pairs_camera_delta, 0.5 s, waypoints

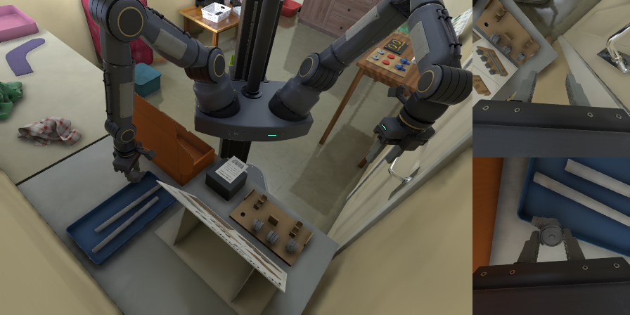R -367 58 930, -13 64 76, -21 73 -65, 37. L 377 1 679, -14 64 76, 99 2 16, 46. Base. Camera 868, 13 -64 -76

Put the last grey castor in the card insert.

R: position x=-113 y=-54 z=+24 rotation rx=+5.1 ry=-25.5 rz=-30.0 grip=-36 | L: position x=-1 y=+0 z=+0 | base forward=+0 left=+0 turn_left=+0.0
